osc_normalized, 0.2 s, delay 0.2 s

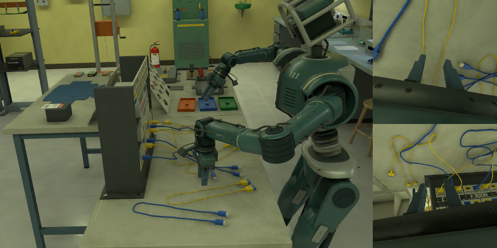R 419 -370 1057, 56 14 -82, -26 97 -1, 35. L 453 185 934, 7 -14 -99, 22 -96 16, 37. Base. Camera 481 1387 1615, 2 -93 -37, -100 0 -3

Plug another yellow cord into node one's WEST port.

[0.000, 0.000, 0.000, 0.000, 0.000, 0.000, 0.37, -0.173, -0.092, 0.031, -0.030, 0.287, 0.013, 0.32, 0.000, 0.000, 0.000]
